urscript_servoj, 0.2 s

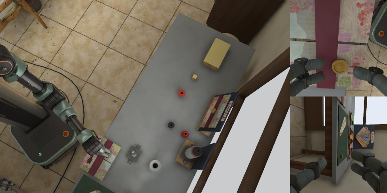R joints -43 7 120 76 -26 -80, 364 -151 866, 81 47 -35, 30 18 94, 40, tips 0 -29 146, 12 28 147, -12 28 147. L joints 17 7 83 8 -101 20, 502 286 799, -3 -1 -100, -93 -36 3, 41, tips 0 30 129, 12 -28 131, -12 -28 131. Torso joints 754. Base. Camera 740 392 2189, -21 19 -96, 65 76 1
servoj([-0.7550, 0.1177, 2.0915, 1.3319, -0.4547, -1.3885]) # right
rq_move(174) # right
set_thumb([0.000, -0.029, 0.146]) # right
set_index([0.012, 0.028, 0.147]) # right
set_middle([-0.012, 0.028, 0.147]) # right
servoj([0.2965, 0.1299, 1.4468, 0.1362, -1.7698, 0.3515]) # left
rq_move(172) # left
set_thumb([0.000, 0.030, 0.129]) # left
set_index([0.012, -0.028, 0.131]) # left
set_middle([-0.012, -0.028, 0.131]) # left
set_torso([0.754])
set_base([0.000, 0.000, 0.0000])

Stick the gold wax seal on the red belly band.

servoj([-0.7537, 0.1181, 2.0898, 1.3343, -0.4545, -1.3901]) # right
set_middle([-0.012, 0.029, 0.147]) # right
servoj([0.2685, 0.1451, 1.4858, 0.1470, -1.7638, 0.3542]) # left
set_thumb([0.000, 0.029, 0.130]) # left
set_index([0.012, -0.029, 0.131]) # left
set_middle([-0.012, -0.028, 0.130]) # left
